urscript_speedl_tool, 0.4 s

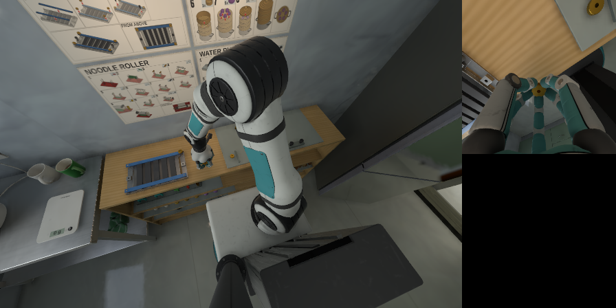R -139 735 382, 1 100 0, 24 0 -97, 20, tips 0 -18 146, 17 -6 147, 11 14 146, -11 14 146, -17 -6 147. Base. Camera 1631, 0 86 51, 100 0 0

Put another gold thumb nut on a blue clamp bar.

speedl(in_tool([-0.248, 0.014, -0.001, -0.01, 0.00, -1.06]), a=5)
rq_move(247)
set_thumb([0.000, 0.000, 0.000])
set_index([0.000, 0.000, 0.000])
set_middle([0.000, 0.000, 0.000])
set_ring([0.000, 0.000, 0.000])
set_little([0.000, 0.000, 0.000])
set_base([0.000, 0.000, 0.000])
